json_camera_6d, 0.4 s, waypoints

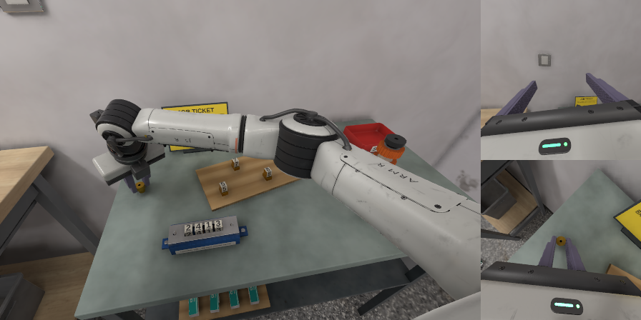R -272 65 564, -29 49 82, 71 -47 53, 24. L -386 -146 154, -2 -61 79, 97 -19 -12, 128. Base. Head -20 41. Camera 454, 0 -75 -66
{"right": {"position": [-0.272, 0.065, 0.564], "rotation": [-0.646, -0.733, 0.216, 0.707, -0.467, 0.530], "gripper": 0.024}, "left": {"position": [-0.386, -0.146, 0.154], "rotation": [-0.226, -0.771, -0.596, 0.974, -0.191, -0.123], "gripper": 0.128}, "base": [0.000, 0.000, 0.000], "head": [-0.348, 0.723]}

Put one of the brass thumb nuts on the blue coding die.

{"right": {"position": [-0.263, 0.040, 0.528], "rotation": [-0.651, -0.729, 0.212, 0.701, -0.471, 0.535], "gripper": 0.000}, "left": {"position": [-0.386, -0.146, 0.154], "rotation": [-0.226, -0.771, -0.596, 0.974, -0.191, -0.123], "gripper": 0.128}, "base": [0.000, 0.000, 0.000], "head": [-0.347, 0.723]}
